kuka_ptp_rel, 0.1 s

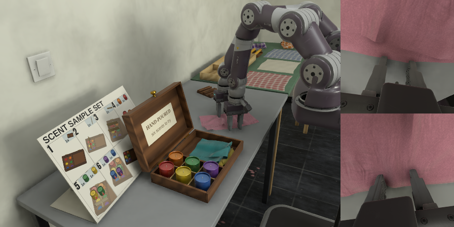R joints -18 46 32 76 2 26 -115, 466 -57 14, -1 1 -100, 75 66 0, 43. L joints -24 41 30 100 3 8 -28, 376 44 13, 1 -1 -100, -76 -65 0, 35. Torso joints 737. Base. Camera 21 1119 650, 49 -75 -45, -85 -52 -6

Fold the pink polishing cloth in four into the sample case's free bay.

R: PTP_REL {A1 -0.26, A2 -0.22, A3 0.06, A4 0.18, A5 -0.41, A6 -0.07, A7 -0.37}
